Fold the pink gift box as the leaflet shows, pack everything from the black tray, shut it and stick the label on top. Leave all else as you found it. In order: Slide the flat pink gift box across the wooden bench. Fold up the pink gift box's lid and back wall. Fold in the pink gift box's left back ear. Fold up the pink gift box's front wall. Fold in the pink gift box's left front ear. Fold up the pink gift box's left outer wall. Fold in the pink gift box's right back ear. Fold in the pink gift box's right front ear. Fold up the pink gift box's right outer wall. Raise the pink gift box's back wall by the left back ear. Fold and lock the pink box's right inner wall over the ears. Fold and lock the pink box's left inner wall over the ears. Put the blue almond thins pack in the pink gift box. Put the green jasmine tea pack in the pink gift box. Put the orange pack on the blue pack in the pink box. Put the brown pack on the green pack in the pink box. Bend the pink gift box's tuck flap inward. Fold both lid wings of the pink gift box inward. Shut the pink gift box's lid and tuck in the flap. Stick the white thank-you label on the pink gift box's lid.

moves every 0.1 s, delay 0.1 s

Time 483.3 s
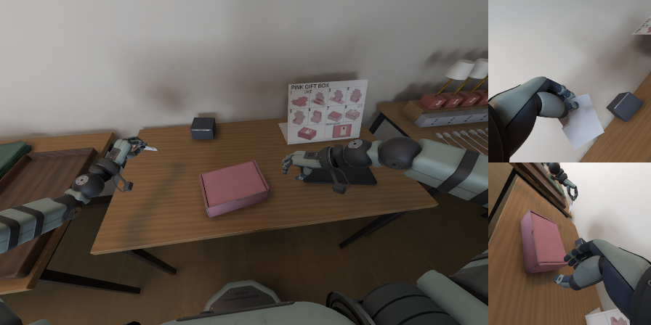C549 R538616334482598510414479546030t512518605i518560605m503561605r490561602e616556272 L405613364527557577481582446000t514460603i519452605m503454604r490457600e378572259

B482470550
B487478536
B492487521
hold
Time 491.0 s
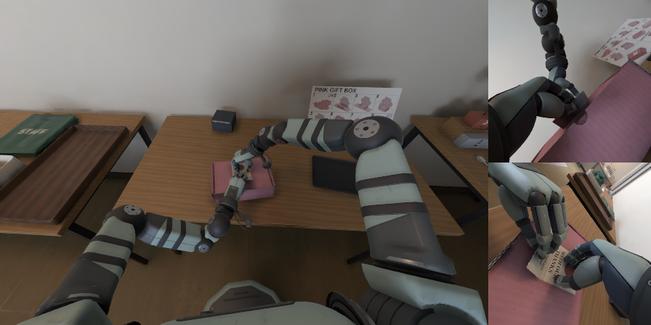C549 R498642360505600500401505512028t512518605i518558605m503559604r490561602e560558313 L499640346528557577480582446000t511462604i516454605m503456603r490458601e423610290

Ri500504501 Lt502479490i501516493m500503499
Ri500505501m501503501 Lt500493497i501505498m500501499
Rm501504502 Lt499500500i499500500m500499500r500499500
Ri500506502 Lt499501500i498499500r500498500
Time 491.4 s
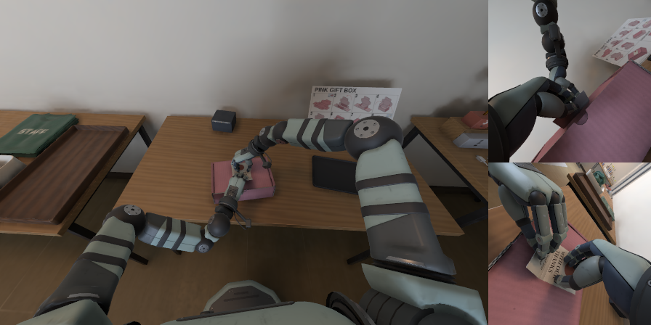C549 R498642360505600500401505512028t512518605i518558605m504559604r490561602e560558313 L499640346528557577480582446000t512463604i517453605m503456603r490459601e423610291

Rm500504502 Lm500498500r500497500
Ri500506501 Lt500501500i499499500m500498500
R500505498499500499500 Lt501502500i499497500m500496500r500496500
Rm500504501 Lt502509500i500493500m500492501r499491501
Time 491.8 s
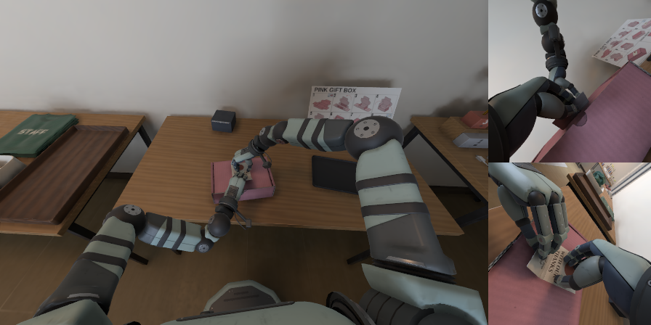C549 R498642361504600500401504512029t512518605i518559606m504560605r490561602e560558313 L499640346528557577480582446000t510465604i515452605m503454603r490456601e423610291

Ri500506500 Lt502513499i501493500m500492501r500491501
Lt502513499i502495500m500495501r500493501
R500505498i500506501 Lt502510499i502499500r500496501
Lt502509500m500500501
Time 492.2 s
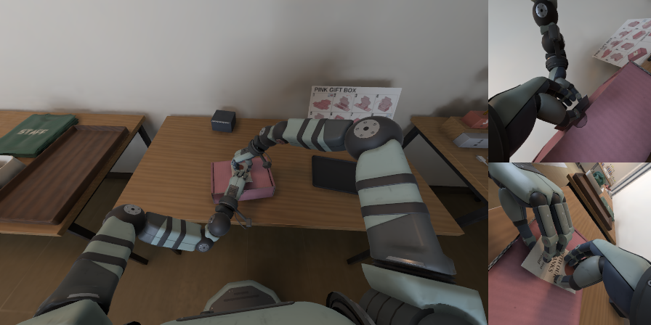C549 R498642360504600500401504512030t512518605i518561605m504560605r490561602e560558312 L499640346528557577480582446016t512474603i517445605m503446604r490446602e423609291

Rm499504502 L499501496m500500501
L497501491t501508502e495507494
L495500484t501513502i500496500m500495500r500495500e490513489
L493499480t501518501i500492500m500492500r500492500e488515486
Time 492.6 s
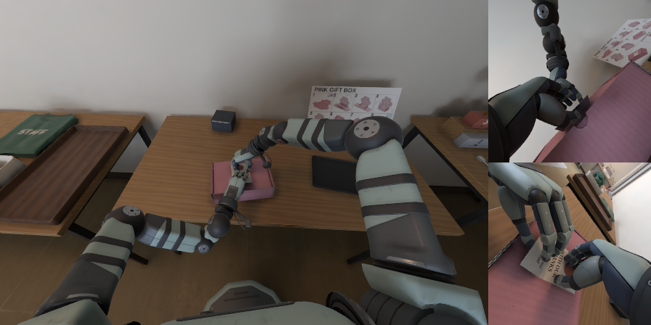C549 R497642360504600500401504512031t512518605i518562606m503561605r490561602e560558312 L498639345528557577480582447018t513476603i518445605m503445605r490445602e422610290

L493498479t502522500i500490500m500490500r500490500e487515485
Ri499503500m500504501 L492494479t501521500e485515483
Ri499502500 L488489478499501501500t499517500i500498500m500497500r500497500e479513480
L475482481498505502500t499516499i500497500m500496500r500496500e459496477
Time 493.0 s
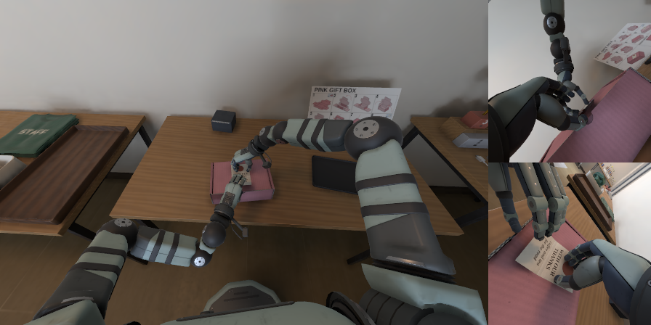C549 R497642361504600500401504512032t512518605i518563606m503561605r490561602e560558313 L496637337528557577480582446046t515493604i518435605m503435605r489435602e417616284

Ri500501500 L463477485497510502500t498501501i500494501m500493500r500493500e441466481
L454477492496514503500i500490500m500491500r500491500
R501506500i499500500m500503501 L450479497495516504500i500492500m500493500r500493500
R501505505 L448482499494517504500
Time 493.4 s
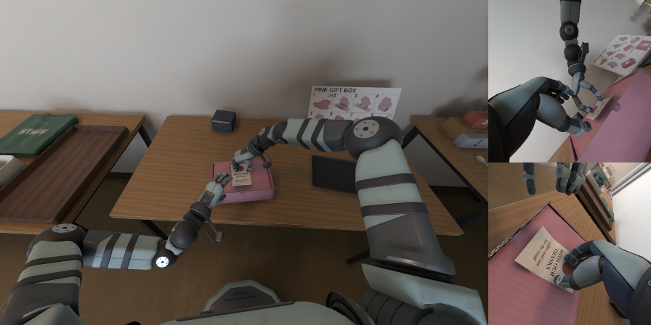C549 R498642361504600500401504512031t512518605i518562605m503561605r490561602e560558313 L481628331537562569468579447059t513498604i518427605m503427605r489427602e396605276

R500505508i499500501 L448483499493517504500
R502505500i500500501 L449484499492517504500
R504506488m500503502 L451484500493516504500
R506506478 L460487500494513503500
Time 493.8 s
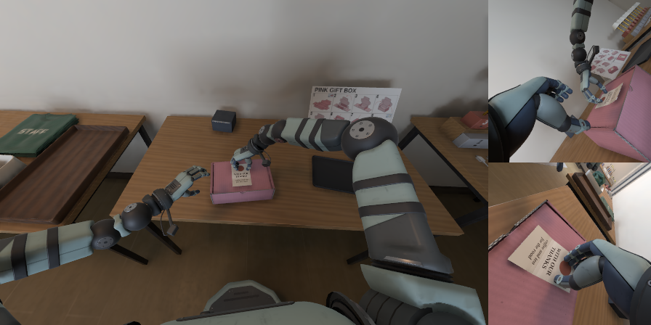C549 R498642362504600500401504512031t512518605i517561606m503562605r490561602e559559313 L460621330548570553451571450060t513497604i518424605m503425605r489424602e377579255

R506507473 L471490499495510503500
R507507471i500499500e514497497 L485494499
R507507471m500501501
R507507472i501499499
